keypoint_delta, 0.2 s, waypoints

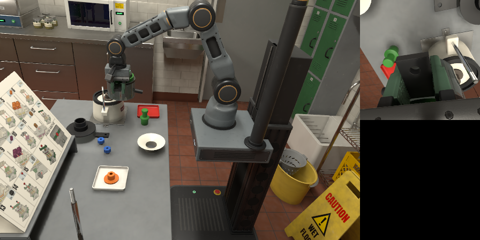R -214 514 1001, 0 100 -1, -100 0 -6, 30. Base. Camera 1555, 5 54 84, 100 -9 0

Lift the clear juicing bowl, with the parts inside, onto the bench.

R524525465470500499529500503 B500500500
